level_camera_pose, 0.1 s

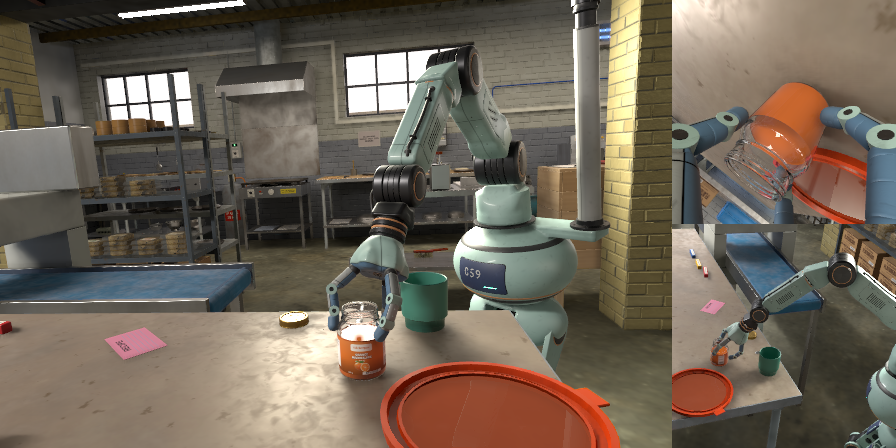R 27 272 636, -32 84 -45, 95 27 -16, 77, tips 0 -46 147, 40 23 147, -41 24 146. Camera 334, -1 16 99, 100 6 0
R507568409468584455595527484077t500500500i500500500m500500500

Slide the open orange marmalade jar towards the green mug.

R510568415469584455595527484076t500500499m501499500
